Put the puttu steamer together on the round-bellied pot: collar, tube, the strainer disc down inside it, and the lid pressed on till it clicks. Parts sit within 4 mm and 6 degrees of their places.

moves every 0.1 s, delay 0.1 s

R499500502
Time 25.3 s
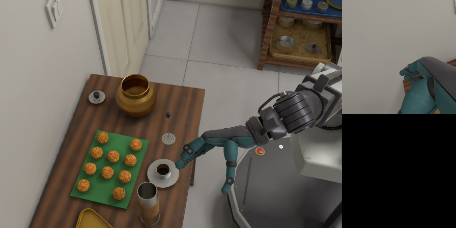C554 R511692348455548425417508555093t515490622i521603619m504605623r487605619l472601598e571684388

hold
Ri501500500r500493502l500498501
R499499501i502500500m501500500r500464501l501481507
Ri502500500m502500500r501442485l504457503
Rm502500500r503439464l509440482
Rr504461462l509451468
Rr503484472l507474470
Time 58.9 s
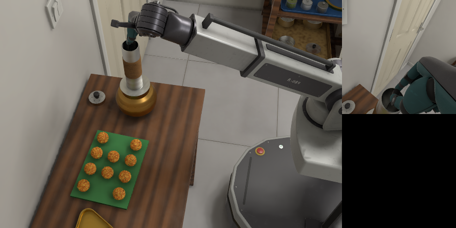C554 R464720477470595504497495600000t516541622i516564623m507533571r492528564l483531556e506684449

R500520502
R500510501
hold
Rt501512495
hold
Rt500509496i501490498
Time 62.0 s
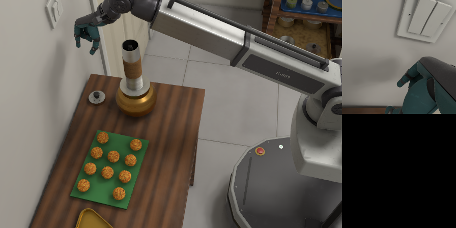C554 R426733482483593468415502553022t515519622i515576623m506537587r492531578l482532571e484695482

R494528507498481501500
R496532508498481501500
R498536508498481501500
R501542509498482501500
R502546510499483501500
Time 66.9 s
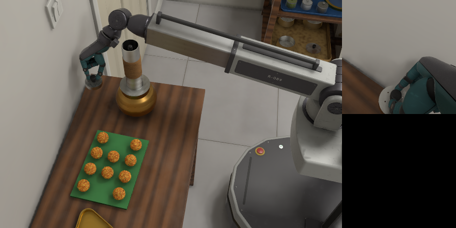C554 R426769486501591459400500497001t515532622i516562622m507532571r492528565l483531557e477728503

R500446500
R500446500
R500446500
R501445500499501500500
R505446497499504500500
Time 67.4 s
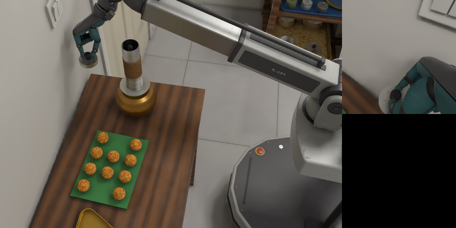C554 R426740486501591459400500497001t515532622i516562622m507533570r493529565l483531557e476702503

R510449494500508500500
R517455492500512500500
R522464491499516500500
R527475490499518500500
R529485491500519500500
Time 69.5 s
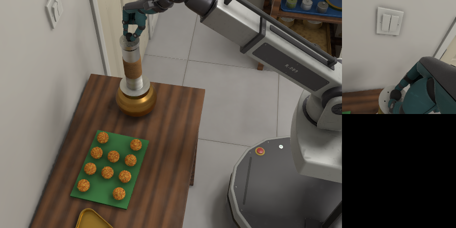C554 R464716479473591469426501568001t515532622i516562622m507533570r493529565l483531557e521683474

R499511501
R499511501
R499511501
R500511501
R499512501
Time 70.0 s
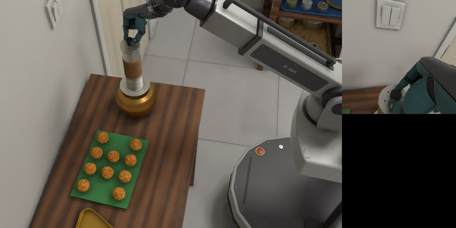C554 R464721479474591469426502567001t516532622i516562622m507533570r493529565l483531557e521688475

R499511501
hold
Rt498516494r499500498
hold
Rt498512496i501490498
R498504500t499504499i500497499r500500499
R498501500t500500501i500501500r501500500
R498499500t500499500
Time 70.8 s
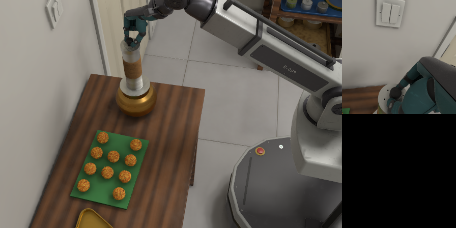C554 R464722479474591468426502567002t518531622i516563622m507533570r492529564l483531557e521689475

R499497501
R499495501t500499499i500501500
R500493501t500498500i499503501
R500486501t499494500i499507501m500500504r499500503l500500502
R501477501t498491500i499510500m500501506l499500508
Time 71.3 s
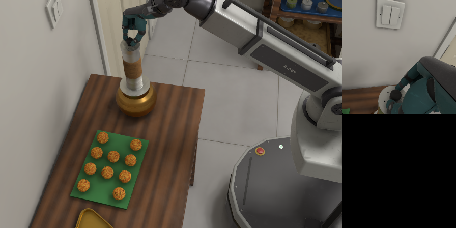C554 R464720479474591469426502567006t518528622i515565622m507533570r493529565l484531557e521687475

R506466500t498489500i500511500m500502511r499502507l499500507
R512460499t498489500i500511500m500501506r499501506l499501509
R515467498t498489500i500511500m500500507
R514478498t499489500i500511499m499501506r499501503l500501505
R509490499t499488500i500511499r500501503
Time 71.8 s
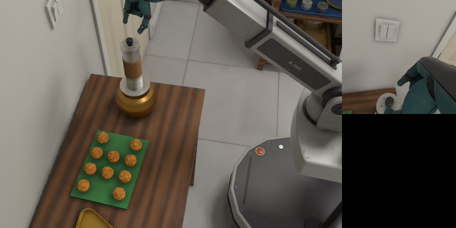C554 R468704478474591469426502568029t516514622i515581623m507534581r492530574l482531566e524673475

R503497501t500488500i500511498r500501503
Rt500488500i500510498m500502502r500501502l500501502
Rt500489500i500510498l500501502
Rt500491500i501509498m500501501
hold
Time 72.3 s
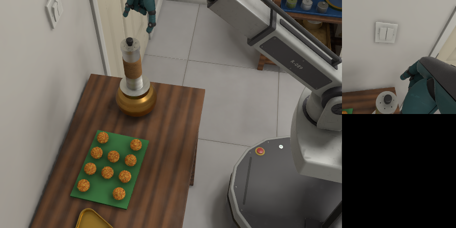C554 R470701478474591469426502568056t515496622i515597620m506536586r492531578l482532570e526671474

hold
R498501501
hold
hold
R500500502
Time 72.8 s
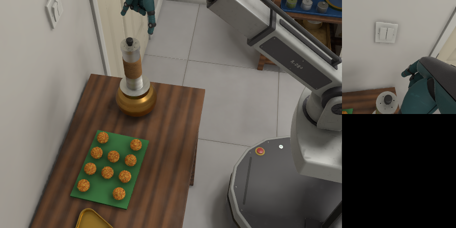C554 R470701478474591469426502568065t515490622i516603619m506537587r491532578l481532570e526671474

hold
hold
hold
hold
hold
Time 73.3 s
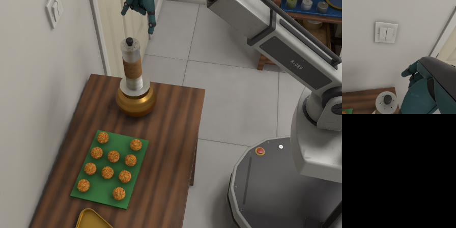C554 R470701478474591469426502568065t515490622i516603619m506537587r491532578l481532570e526671475

hold
hold
hold
hold
hold
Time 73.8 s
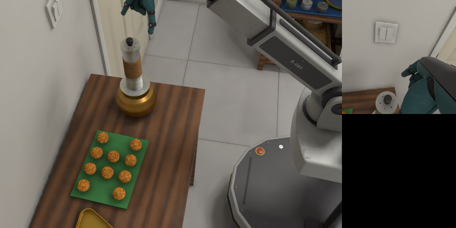C554 R470701478474591469426502568065t515490622i516603619m506537587r491532578l481532570e526671475

done
